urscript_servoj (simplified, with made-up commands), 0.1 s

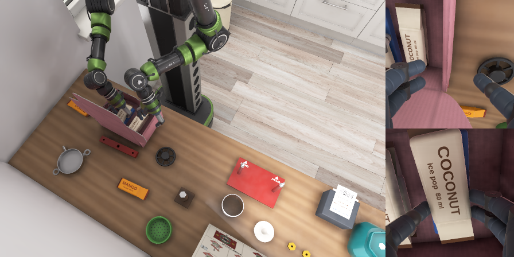R joints -27 -15 94 39 -62 102, 337 -27 847, 7 0 -100, 1 -100 0, 43, tips 0 -30 145, 12 29 146, -12 31 147. L joints -27 -24 118 -35 -98 -64, 333 158 947, 21 -13 -97, 3 99 -13, 59, tips 0 38 145, 12 -38 146, -12 -37 146. Torso joints 799. Base. Camera 624 599 1965, -31 -23 -92, -49 87 -5
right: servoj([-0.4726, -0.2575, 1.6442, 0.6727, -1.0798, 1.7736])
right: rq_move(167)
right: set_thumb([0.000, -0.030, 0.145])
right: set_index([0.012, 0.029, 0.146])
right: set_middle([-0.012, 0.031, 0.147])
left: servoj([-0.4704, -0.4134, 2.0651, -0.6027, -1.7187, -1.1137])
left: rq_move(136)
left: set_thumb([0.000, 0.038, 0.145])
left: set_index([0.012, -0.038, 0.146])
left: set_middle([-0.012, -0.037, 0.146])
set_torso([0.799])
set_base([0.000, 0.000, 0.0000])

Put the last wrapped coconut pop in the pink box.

right: servoj([-0.4727, -0.2582, 1.6457, 0.6723, -1.0798, 1.7740])
right: rq_move(196)
right: set_thumb([0.000, -0.022, 0.144])
right: set_index([0.012, 0.023, 0.145])
right: set_middle([-0.012, 0.023, 0.146])
left: rq_move(135)
left: set_thumb([0.000, 0.039, 0.145])
left: set_middle([-0.012, -0.038, 0.146])
set_base([0.000, 0.000, 0.0001])
